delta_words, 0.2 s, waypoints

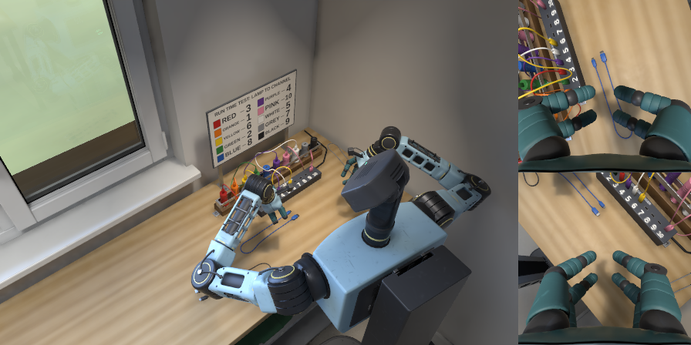R 307 1118 1092, -50 87 0, 0 0 100, 21, tips 19 -19 131, 19 19 131, -19 18 131, -19 -18 131. L 45 1151 988, 28 89 37, 34 27 -90, 20, tips 19 18 109, 19 -18 109, -19 -18 109, -19 19 109. Base. Camera 1294, -1 70 71, 100 2 0

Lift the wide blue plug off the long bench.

R right 0 tipaway 0 close 1t500500500i500500500m500500500r500500500 L right 36 down 29 away 39 tipnear 17 ccw 15 tipleft 8 open 1t500500500i500500500m500500500r500500500 B500500500
